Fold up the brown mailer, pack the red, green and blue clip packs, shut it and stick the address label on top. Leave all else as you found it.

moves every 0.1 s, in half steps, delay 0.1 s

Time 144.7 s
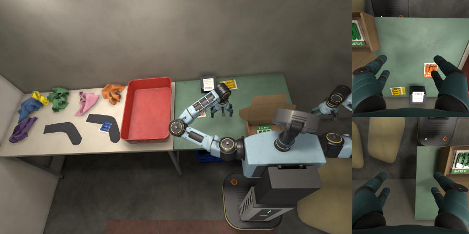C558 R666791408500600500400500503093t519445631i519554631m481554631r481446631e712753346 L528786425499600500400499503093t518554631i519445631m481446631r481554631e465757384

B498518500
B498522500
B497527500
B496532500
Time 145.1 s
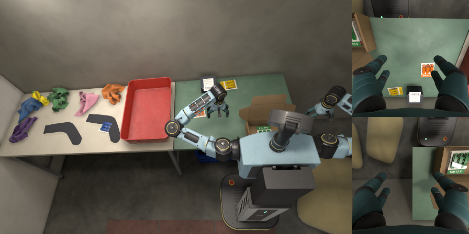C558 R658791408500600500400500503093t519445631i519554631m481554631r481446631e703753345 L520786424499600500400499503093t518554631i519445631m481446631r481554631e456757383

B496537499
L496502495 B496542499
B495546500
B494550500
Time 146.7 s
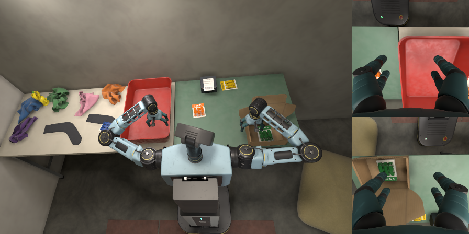C558 R556791399500600500400500503093t519445631i519554631m481554631r481446631e603753337 L418786417500600500400500503093t518554631i519445631m481446631r481554631e356757376

B492576499
B492575499
B492574500
B492573500
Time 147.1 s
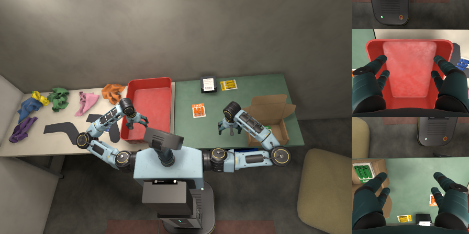C558 R529791397500600500400500503093t519445631i519554631m481554631r481446631e571753334 L391786415500600500400500503093t518554631i519445631m481446631r481554631e325757374

B493572500
B493570499
B493568499
B493566499
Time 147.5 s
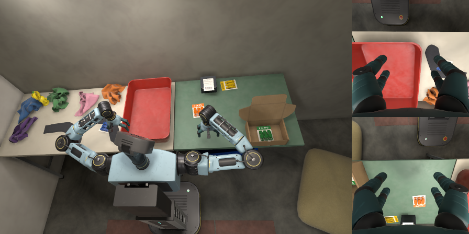C558 R499791395500600500400500504093t519445631i519554631m481554631r481446631e542753332 L361786413500600500400500503093t518554631i519445631m481446631r481554631e295757373

B493563500
B493560500
B494556500
B495553499
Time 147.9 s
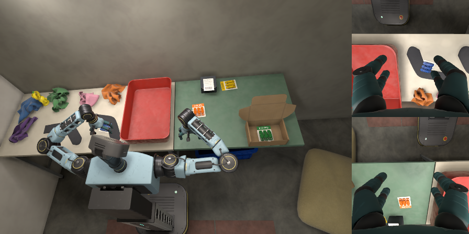C558 R473791393500600500400500504093t519445631i519554631m481554631r481446631e516753331 L335786411500600500400500503093t518554631i519445631m481446631r481554631e270757371

B495548500
B495545500
B495540500
B496536499
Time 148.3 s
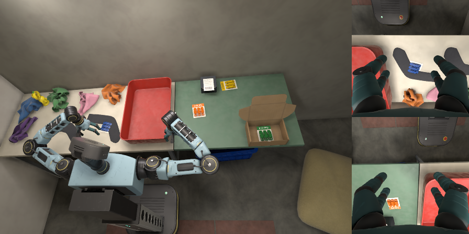C558 R451791392500600500400500504093t519445631i519554631m481554631r481446631e497753329 L313786410500600500400500504093t518554631i519445631m481446631r481554631e251757370

B497531500
B498527500
B498521500
B498516500
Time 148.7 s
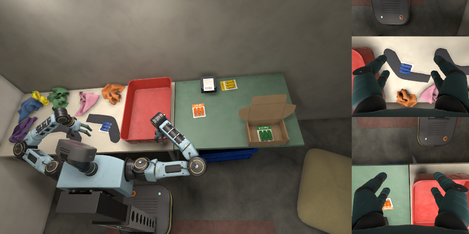C558 R440791391500600500400500504093t519445631i519554631m481554631r481446631e486753329 L303786409500600500400500504093t518554631i519445631m481446631r481554631e240757369

B498511500
B499506500
hold
hold
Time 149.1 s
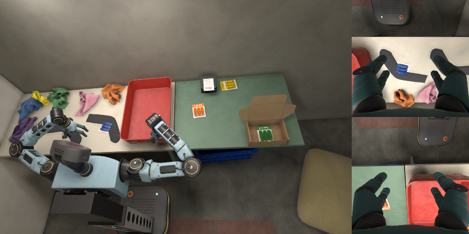C558 R436791391500600500400500504093t519445631i519554631m481554631r481446631e483753328 L298786409500600500400500504093t518554631i519445631m481446631r481554631e236757369

hold
hold
hold
R498502496 L507508523500484500500
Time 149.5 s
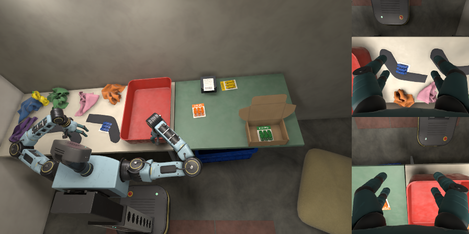C558 R437791391500600500400500504093t519445631i519554631m481554631r481446631e483753328 L299786409500600500400500504093t518554631i519445631m481446631r481554631e237757369

L519512551500468500500e537502556
L528516573500454500500e546496570
L532516582500448500500e552496572
R502502495 L531518585502448499500e555500570
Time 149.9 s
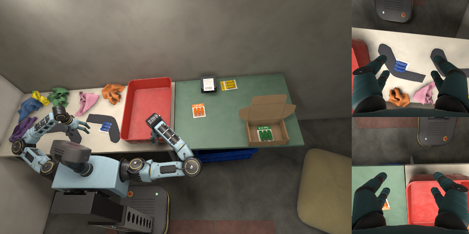C558 R437792391500600500400500504093t519445631i519554631m481554631r481446631e483752328 L302788417499600499401499487093t518554631i519445631m481446631r481554631e241756376

L531518585503446501500e559504569
L530518583503446501500e560504566
L531518580503446501500e565504562
L531522578504448498500e565506557
